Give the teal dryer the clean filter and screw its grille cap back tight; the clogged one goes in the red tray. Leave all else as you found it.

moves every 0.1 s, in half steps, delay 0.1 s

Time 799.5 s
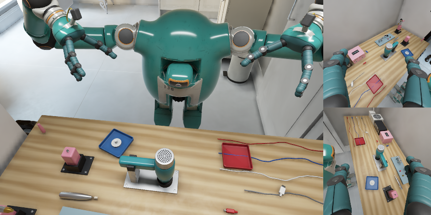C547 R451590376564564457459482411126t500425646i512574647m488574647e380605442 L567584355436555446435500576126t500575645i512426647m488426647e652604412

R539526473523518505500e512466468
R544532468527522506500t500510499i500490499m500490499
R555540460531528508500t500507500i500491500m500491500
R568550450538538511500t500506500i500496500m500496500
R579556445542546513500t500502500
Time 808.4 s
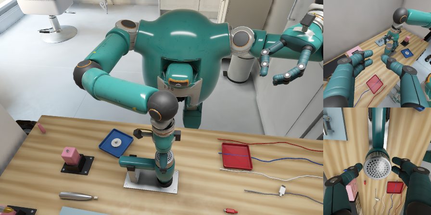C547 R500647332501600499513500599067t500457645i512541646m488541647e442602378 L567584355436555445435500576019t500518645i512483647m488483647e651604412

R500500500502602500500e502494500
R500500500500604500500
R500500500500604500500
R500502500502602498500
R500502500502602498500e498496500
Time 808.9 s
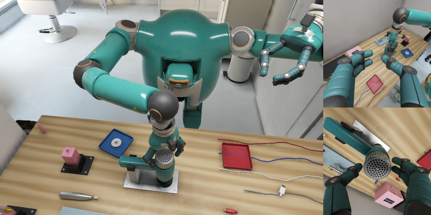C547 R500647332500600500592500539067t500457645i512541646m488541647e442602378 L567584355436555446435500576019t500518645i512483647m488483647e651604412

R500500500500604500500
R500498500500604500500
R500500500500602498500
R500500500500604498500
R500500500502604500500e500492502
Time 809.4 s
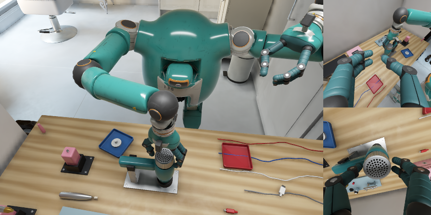C547 R500647332500600499590499456067t500457645i512541646m488541647e441602378 L567584355436555446435500576019t500518645i512483647m488483647e651604412

R500500500502602500500
R500500500500600500500
R500502500500590500500
R500500500500576498500
R500500500500556498500
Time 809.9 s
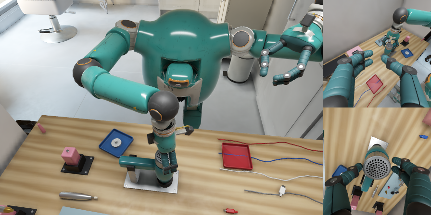C547 R500647332500600500523500403067t500457645i512541646m488541647e442601378 L567584355436555446435500576019t500518645i512483647m488483647e651604412

R498500500500540500500
R500500500500520500500e500492502
R500500500500506500500
hold
hold
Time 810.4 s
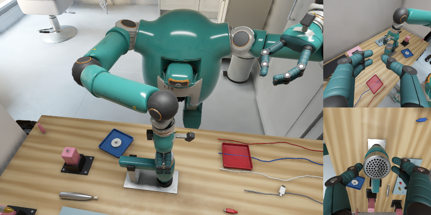C547 R500647332500600500498500400067t500457645i512541646m488541647e441600378 L567584355436555445435500576019t500518645i512483647m488483647e651604413

hold
hold
Rt500509500i500492500m500492500
Rt500512500i500488500m500488500
Rt500503500i500498500m500498500
R500500500500498500500t500511498i500492499m500492499
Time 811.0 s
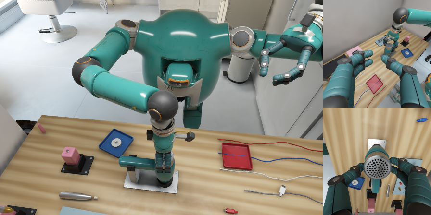C547 R500647332500600500499500400053t500464645i512535647m488535647e441600378 L567584355436555446435500576019t500518645i512483647m488483647e651604412

Rt500523494i500484497m500484497
R500500500500496500500t500532490i500476494m500476494
R500500498500482500500t500530490
R500500498500464500500t500533488i500474492m500473492
R500500500500442500500i500473493
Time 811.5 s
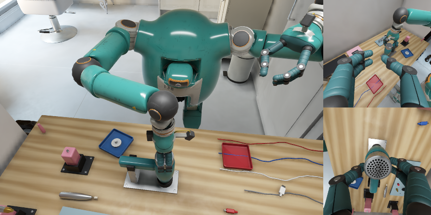C547 R500647332500600500513500401050t500467645i512534646m488534646e441600378 L567584355436555446435500576019t500518645i512483647m488483647e651604412

R500500500500426500500
R500500500500412502500
R502500500498402502500
R502500500498396500500e500498500
R500500500500394500500
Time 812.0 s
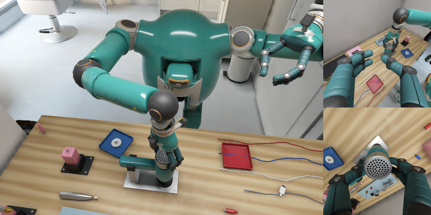C547 R500647332500600500575500434049t500467645i512533646m488533646e442601378 L567584355436555446435500576019t500518645i512483647m488483647e651604412

R500500500500396502500
R500500500500396502500
R502498500500394500500
R500498500500394500500e500498500
R500500500498396502500
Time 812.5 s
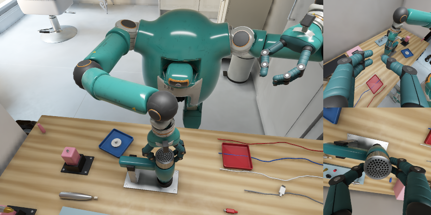C547 R500647332501600500597499524049t500467645i512533646m488533646e442602378 L567584355436555446435500576019t500518645i512483647m488483647e651604412

R500500500498396502500
R502500500498394500500
R500500500498394500500
R500500500498396502500e500496500
R500500500498396502500
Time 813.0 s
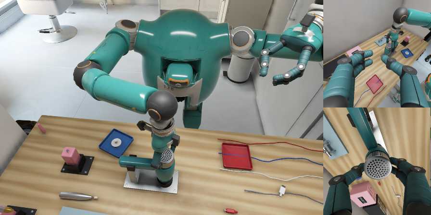C547 R500647332501600500535500594049t500467645i512533646m488533646e441603378 L567584355436555446435500576019t500518645i512483647m488483647e651604412

R500498500498394502500
R500500500498398500500
R498500498498410500500
R498500498498424500500
R498500498498442500500
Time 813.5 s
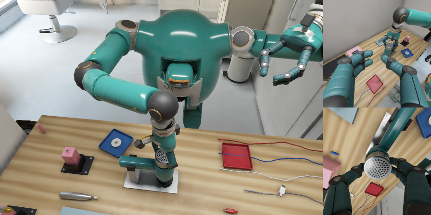C547 R500647332500600500444500583049t500467645i512533646m488533646e442603377 L567584355436555446435500576019t500518645i512483647m488483647e651604412

R500500500500460500500
R500496500500480500500
R498492500
hold
R500498500500500500500
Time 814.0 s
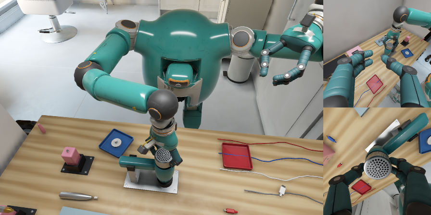C547 R500646332501600500430500571049t500467645i512533646m488533646e442603377 L567584355436555446435500576019t500518645i512483647m488483647e651604412

hold
hold
R500482500e500482502 L486508498501500496500
R498462502 L471520496501500490500
R484444504496506501500 L451532493502502484500
R467442509494514501500 L436544488505502479500
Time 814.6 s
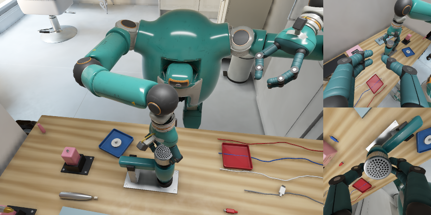C547 R499639333500600499431501572049t500467645i512533646m488533646e441598378 L562589354440559446436504577019t500518645i512483647m488483647e649600409

R443454512490524501500e446470521 L419552487505502475500
R425474516486530502500e424466532 L409560484506502471500
R416484517484534502500e417472539 L405562485506502469500
R416486519486534500500e421484541 L405562485506504469500
R418484519486534498500 L407562484506504471500
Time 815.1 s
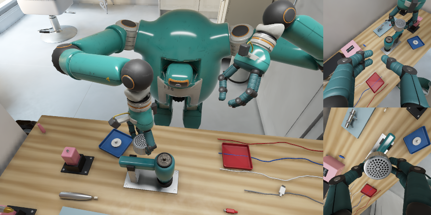C547 R482631336497599488450509586049t500467645i512533646m488533646e427592385 L541603350455575451440515578019t500518645i512483647m488483647e634597389

R418484519484534498500 L405566485508504471500
R416484517484534498500 L407564484508504471500
R416486517485534496500 L407564482508504471500
R418486517485534494500 L412566476507504475500
R418484519483532494500 L417568469505504479500
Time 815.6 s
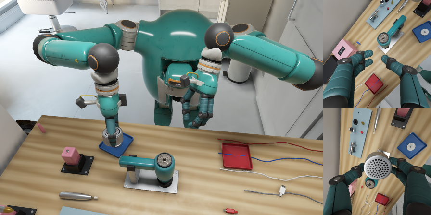C547 R459627341494597475479524595049t500467645i512533646m488533646e407591398 L516621346476588459449525582019t500518645i512483647m488483647e604596370

R418486519483532494500e443492570 L432566463504502483500
R418486517483532494500 L447558463503502490500
R422486517483530492500 L465544466
R429486516485528492500 L480530474
R445490513489522493500 L492516485
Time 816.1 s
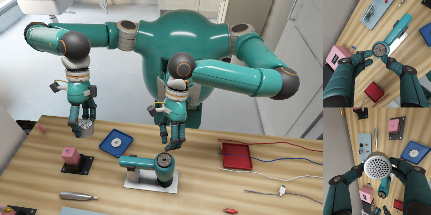C547 R436623345491591461512540591049t500467645i512533646m488533646e391589420 L502636336485591462453527584019t500518645i512483647m488483647e583601365

R463494509492514497500
R480496505496508499500 L500500500500500500500
hold
R500500498500500500500
hold
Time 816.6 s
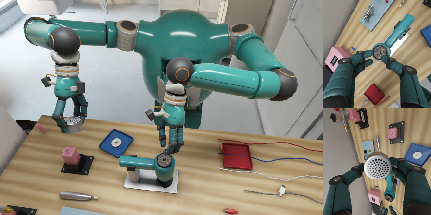C547 R431622347490590458519543588049t500467645i512533646m488533646e389589425 L501637336484591462453527584019t500518645i512483647m488483647e583602364

L500498500
hold
hold
hold
L493510493
L488520485
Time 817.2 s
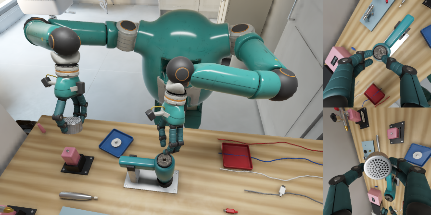C547 R431622346490590458519544588049t500467645i512533646m488533646e389589425 L501637336484591462453527584019t500518645i512483647m488483647e583602364

L488532485
L490536489
L493534495500502500500
L498526498
L500514498
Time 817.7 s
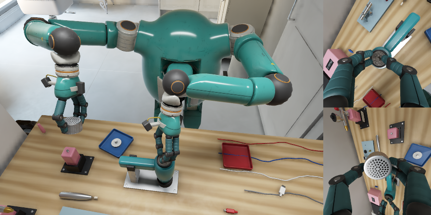C547 R431622346490590458519543588049t500467645i512533646m488533646e389589425 L498645333484591462454527584019t500518645i512483647m488483647e581606364

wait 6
L500502500
L500504500
hold
hold
hold
hold
Lt500501501
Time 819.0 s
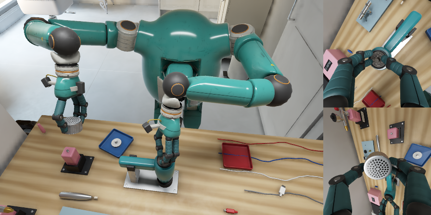C547 R431622346490590458519544588049t500467645i512533646m488533646e389589425 L498647333484591462454527584018t500517645i512483647m488483647e581607364

Lt500502501
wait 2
L502500500t500496500i500505500m500505500
hold
L502502500t500495500i500505500m500505500
L500504500t500495500i500505500m500505500
L500504500t500496500i500505500m500505500
L500506500t500501500i500505500m500502500
Li500505500m500500499
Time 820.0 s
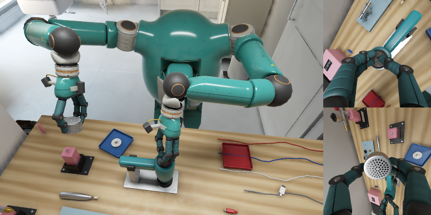C547 R431622346490590458519544588049t500467645i512533646m488533646e389589425 L499647333484591462454527584005t500511645i512490647m488488647e581607364

Lt500499500i500501500m500503499
Lt500490496i500507496m500510496
L500504498500498500500t500480491i500513493m500518493
L500500498497488496500t500475486i500518490m500523489
L498496498495476495500i500513493m500524489
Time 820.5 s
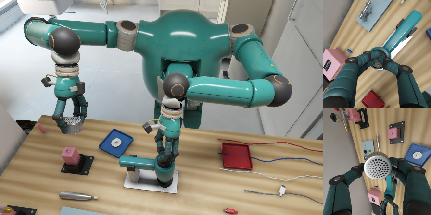C547 R431622346489590458519543588049t500467645i512533646m488533646e389589425 L499647333486591461451528582000t500508644i512501643m488488647e580607364

L496494499495470495500t500480489i500509495m500523489
L498492500497470494500t500485492i500505498m500520491
L498490500497470496500t500482490i500507496m500523489
L498490498498470498500t500480489i500509495m500525488
L498492500500470500500t500479488i500510494m500526487
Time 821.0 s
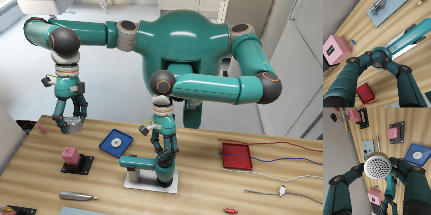C547 R431622346489590458519544588049t500467645i512533646m488533646e389589425 L498646332500590457434532567000t500507644i512501642m488488647e573604364

L500492500500470500500e474484505
L500492498500470500500t500481490i500508496m500525488e477472507
L500490498500472500500t500487494i500504498m500520491e479466507
L500496500500484500500t500493497i500499500m500516493e486480504
hold
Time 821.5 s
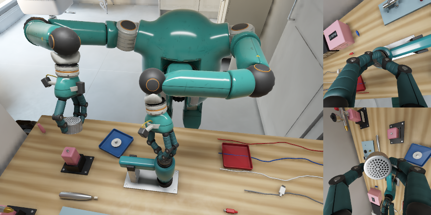C547 R431622346490590458519543588049t500467645i512533646m488533646e389589425 L499644332512590458418533548000t500507644i512501643m488488647e566599366

L500500500500500500500m500515494
Li500501500
hold
hold
L506484501500502500500
L517470506500506502500e523468503
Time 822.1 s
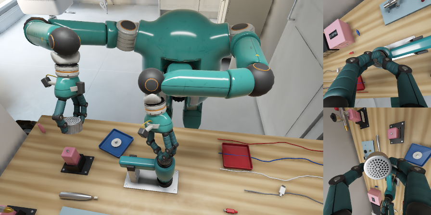C547 R431622346490590458519544588049t500467645i512533646m488533646e389589425 L499644332512590458418533547000t500508644i512500643m488488648e566598366

L548478514503516504500e567464501
L582498521504524503500
L602514527504530503500t500491496i500502499m500517493
L609518530503530506500
L607526530501522504500t500488495i500504498m500519492
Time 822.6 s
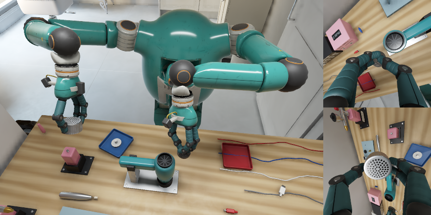C547 R431622346490590458519544588049t500467645i512533646m488533646e389589425 L520642338499591459429528565000t500508644i512500643m488488647e595595367

L605534528500512502500t500485493i500506497m500521490
L598544527502502502500t500486493i500505497m500520490
L596552525502494502500t500492496i500501500m500516493e594534542
L594558524500488500500
L592562522500482500500
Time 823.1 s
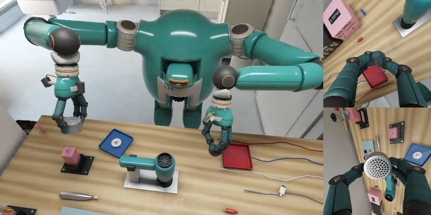C547 R431622346490590458519543588049t500467645i512533646m488533646e389589425 L546654345497591459429527565000t500508645i512500643m488488647e622602378

L590562522502480500500m500515493
L588564522502480500500
L580568522500480498500
L565570518500484498500
L538562509500490500500
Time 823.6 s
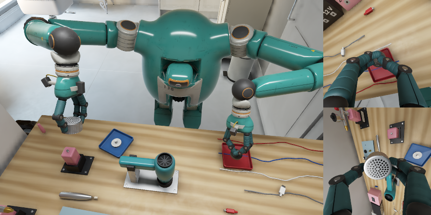C547 R431622346490590458519544588049t500467645i512533646m488533646e389589425 L568672351504591459419527552000t500509645i512500643m488488647e638608391

L515548504
L504526499
L500508500
L500500500
hold
hold
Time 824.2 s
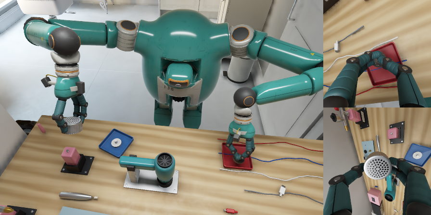C547 R431622346490590458519544588049t500467645i512533646m488533646e389589425 L570679351505591459418527551000t500509645i512500643m488488647e639612392

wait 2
L500502500
L502506502
L503510504
L505510505
L505510505
L503510504
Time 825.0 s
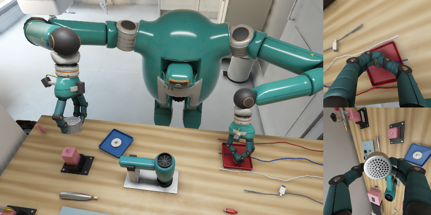C547 R431622346490590458519544588049t500467645i512533646m488533646e389589425 L571681352505591459418527551000t500509645i512500643m488488647e640613393

L500510500
L500512500
L500512500
L500512500
L500512500
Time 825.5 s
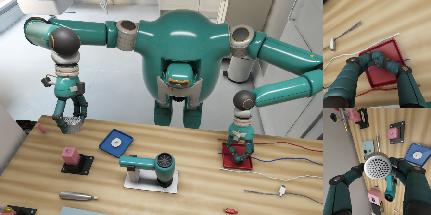C547 R431622346490590458519544588049t500467645i512533646m488533646e389589425 L571683352505591459418527551000t500509645i512500643m488488647e640614393

L500512500
L500512500
L500512500
L500500500t500489495i500503498m500518492
L502498500t500490496
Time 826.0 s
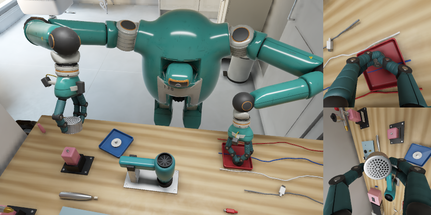C547 R431622347490590458519544588049t500467645i512533646m488533646e389589425 L571685352505591459418527551000t500508644i512500643m488488647e639615393

hold
hold
hold
hold
Lt500494498i500501500m500509497
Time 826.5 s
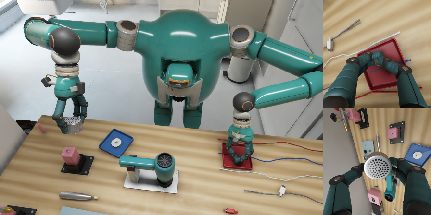C547 R431622346490590458519544588049t500467645i512533646m488533646e389589425 L571685352505591459418527551000t500509645i512501643m488488647e640615393

L500498500t500499500i500500501m500501500
L500498500500502498500t500502500i500498500m500499500
L500498500t500503500i500497500m500498500
L500498500t500504499i500496499m500497499
L500494500t500507500i500489501m500494499
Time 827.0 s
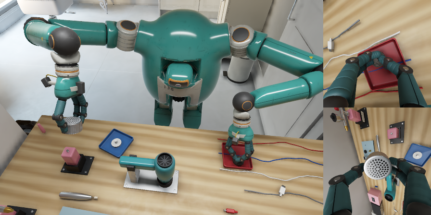C547 R431622346490590458519544588049t500467645i512533646m488533646e389589425 L571685352505591459419528551002t500511645i512499643m488486648e639615392

L500480500t500506500i500487502m500495499
L496464501500502500500i500488503m500498500
L478452503500508500500
L453450508502512500500i500495502m500501500
L425464514502518500500
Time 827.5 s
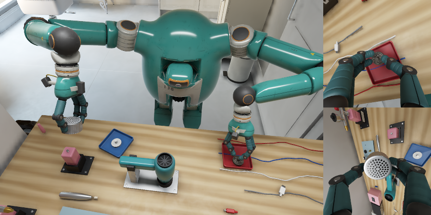C547 R431622346489590458519544588049t500467645i512533646m488533646e389589425 L568676353504591459421528554017t500518645i512485646m488482647e639612392

L405480517502524500500
L395490518502528500500e427512437
L393490518502528500500e419508440
L395490518500528500500e418508446
Rt500532489i500473492m500474493 L395492518500528502500
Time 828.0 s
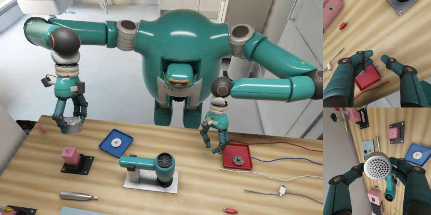C547 R431622346489590458519544588049t500467645i512533646m488533646e389589425 L539671358493592461437527573018t500518645i512483647m488482647e618614375

L395494518500528502500
L395492518498526500500
L396496520498524500500
L396498522500524502500
L396502522500524502500
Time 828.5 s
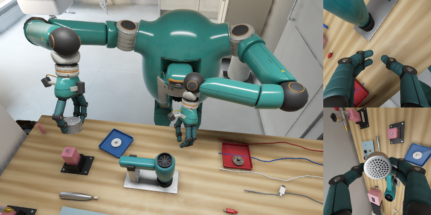C547 R431622346489590458519544588049t500467645i512533646m488533646e389589425 L514670363485591463455527585018t500518645i512483647m488482647e598616367

L396504520498524500500
L398506522498522500500
L396506522500522502500
L398510522500520502500
L398512524500520500500
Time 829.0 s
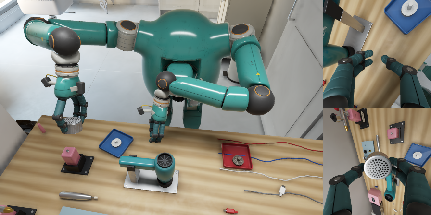C547 R431622346489590458519544588049t500467645i512533646m488533646e389589425 L486671369477591467473527592018t500518645i512483647m488482647e573617364

L398514524500520500500
L398512524498520502500
L404512521498518502500
L414512520500516502500
L433510515500512502500
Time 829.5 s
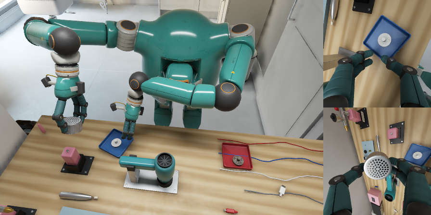C547 R431622346489590458519544588049t500467645i512533646m488533646e389589425 L459675375472591471489528596018t500518645i512483647m488482647e549618369

L453506510498508502500
L476502505
L492500503500502500500
hold
hold
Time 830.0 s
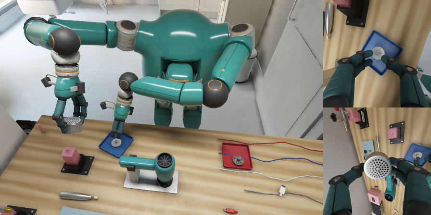C547 R431622346490590458519544588049t500467645i512533646m488533646e389589425 L450676377470591472495528596018t500518645i512483647m488482647e540619373

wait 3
L493508493
L486516486
L486530484
L488538489
L493534495500500502500
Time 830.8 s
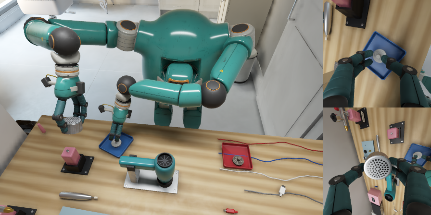C547 R431622346489590458519544588049t500467645i512533646m488533646e389589425 L448679375470591472494528596018t500518645i512483647m488482647e539620374

L498526498
hold
L500504500
Lt500502501
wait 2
Lt500503502
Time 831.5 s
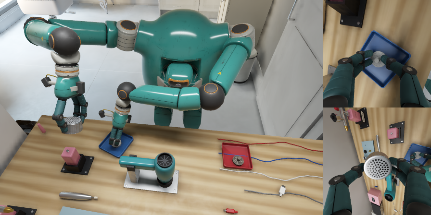C547 R431622346490590458519544588049t500467645i512533646m488533646e389589425 L447684374469591472494527596017t500517645i512483647m488482647e538624375

hold
Lt500504502
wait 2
L500502498t500496501i500505500m500505500
L500500498500502498500t500496500
Lt500495500i500505500m500505500
L500502498t500495500i500505500m500505500
L500504500t500495500i500505500m500505500
Lt500501500i500505500m500501500
